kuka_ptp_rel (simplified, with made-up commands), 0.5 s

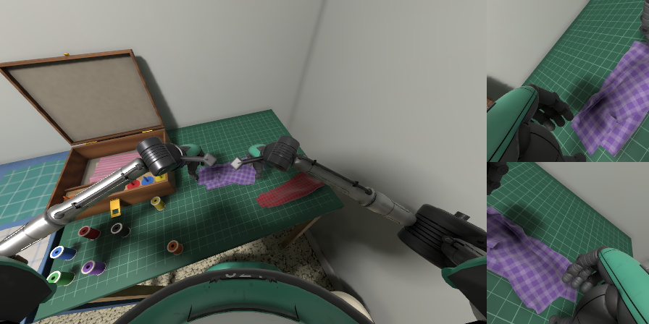R joints 38 36 -57 119 22 -77 49, 437 -39 84, -1 3 -100, 96 27 0, 45, tips 15 17 125, 21 77 125, 4 77 125, -12 78 121, -28 79 110. L joints 25 51 -42 129 24 -79 52, 424 152 101, 0 -1 -100, -100 7 -1, 45, tips 15 -17 124, 21 -77 125, 4 -77 125, -12 -77 121, -28 -79 109. Torso joints 301. Base. Head 0 48. Camera 108 0 550, 61 0 -79, 0 -100 0

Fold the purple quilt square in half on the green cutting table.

R: PTP_REL {A1 -0.02, A2 -2.73, A3 -1.19, A4 -1.27, A5 -2.46, A6 -1.53, A7 1.74}
L: PTP_REL {A1 -0.78, A2 2.18, A3 1.38, A4 -0.99, A5 2.08, A6 2.92, A7 -1.58}
L: GRIP(44.4)
